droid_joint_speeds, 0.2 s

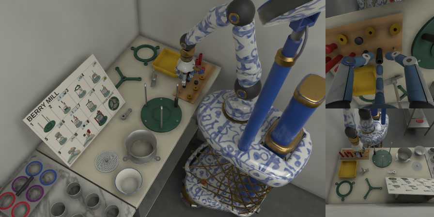R joints -3 13 -2 134 0 33 -60, 376 11 71, 0 0 -100, 47 88 0, 31, tips 0 -24 147, 20 12 146, -21 12 147. Torso joints 556. Base. Camera -193 838 1222, 38 -44 -82, -75 -66 1

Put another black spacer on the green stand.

[0.01, 0.02, 0.01, 0.01, 0.02, -0.04, -0.03, 0.78, 0.000, 0.000, 0.000, 0.000, 0.000, 0.000, 0.000, 0.000, 0.000, 0.000, 0.000, 0.000, 0.00]
